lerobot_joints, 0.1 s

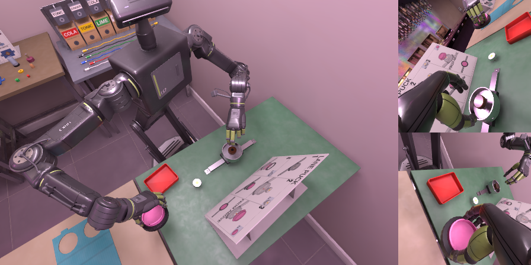R joints 96 91 -97 104 114 -77 -95, 365 -428 138, 25 -17 -95, -15 97 -21, 73, tips 16 4 125, 21 91 125, 4 94 125, -13 90 121, -27 89 109. L joints 38 31 -42 124 51 -72 -5, 422 18 130, 25 -14 -96, -38 90 -22, 54, tips 15 -12 124, 24 -81 125, 7 -82 125, -10 -40 67, -21 -39 60. Torso joints 460. Base. Camera 627 -401 870, -38 39 -83, 78 63 -6
{"right_j1.pos": 96.2, "right_j2.pos": 90.8, "right_j3.pos": -97.5, "right_j4.pos": 103.7, "right_j5.pos": 114.5, "right_j6.pos": -77.2, "right_j7.pos": -94.6, "right_grip.pos": 76, "right_thumb_x.pos": 16.3, "right_thumb_y.pos": 4.2, "right_thumb_z.pos": 124.7, "right_index_x.pos": 21.1, "right_index_y.pos": 90.7, "right_index_z.pos": 125.3, "right_middle_x.pos": 4.0, "right_middle_y.pos": 94.0, "right_middle_z.pos": 125.3, "right_ring_x.pos": -12.9, "right_ring_y.pos": 89.6, "right_ring_z.pos": 121.4, "right_little_x.pos": -27.1, "right_little_y.pos": 88.8, "right_little_z.pos": 109.3, "left_j1.pos": 38.2, "left_j2.pos": 30.6, "left_j3.pos": -42.3, "left_j4.pos": 124.4, "left_j5.pos": 50.8, "left_j6.pos": -71.9, "left_j7.pos": -5.3, "left_grip.pos": 56, "left_thumb_x.pos": 15.2, "left_thumb_y.pos": -12.3, "left_thumb_z.pos": 124.4, "left_index_x.pos": 23.9, "left_index_y.pos": -81.1, "left_index_z.pos": 125.4, "left_middle_x.pos": 6.7, "left_middle_y.pos": -81.9, "left_middle_z.pos": 125.4, "left_ring_x.pos": -9.7, "left_ring_y.pos": -40.1, "left_ring_z.pos": 66.5, "left_little_x.pos": -21.3, "left_little_y.pos": -38.7, "left_little_z.pos": 59.5, "t1.pos": 460.4, "forward.pos": 0.0, "left.pos": 0.0, "turn_left.pos": 0.0}

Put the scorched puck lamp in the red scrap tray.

{"right_j1.pos": 96.2, "right_j2.pos": 90.7, "right_j3.pos": -97.5, "right_j4.pos": 103.8, "right_j5.pos": 114.4, "right_j6.pos": -77.1, "right_j7.pos": -94.5, "right_grip.pos": 60, "right_thumb_x.pos": 16.3, "right_thumb_y.pos": 28.2, "right_thumb_z.pos": 122.7, "right_index_x.pos": 20.3, "right_index_y.pos": 77.9, "right_index_z.pos": 125.4, "right_middle_x.pos": 4.1, "right_middle_y.pos": 88.0, "right_middle_z.pos": 125.3, "right_ring_x.pos": -12.7, "right_ring_y.pos": 86.2, "right_ring_z.pos": 121.6, "right_little_x.pos": -27.0, "right_little_y.pos": 89.0, "right_little_z.pos": 109.6, "left_j1.pos": 38.3, "left_j2.pos": 30.7, "left_j3.pos": -42.2, "left_j4.pos": 124.5, "left_j5.pos": 50.9, "left_j6.pos": -72.0, "left_j7.pos": -5.3, "left_grip.pos": 57, "left_thumb_x.pos": 15.3, "left_thumb_y.pos": -11.7, "left_thumb_z.pos": 124.3, "left_index_x.pos": 23.9, "left_index_y.pos": -81.7, "left_index_z.pos": 125.3, "left_middle_x.pos": 6.8, "left_middle_y.pos": -81.9, "left_middle_z.pos": 125.4, "left_ring_x.pos": -9.8, "left_ring_y.pos": -40.0, "left_ring_z.pos": 65.9, "left_little_x.pos": -20.8, "left_little_y.pos": -39.1, "left_little_z.pos": 59.1, "t1.pos": 460.4, "forward.pos": 0.2, "left.pos": 0.0, "turn_left.pos": 0.0}
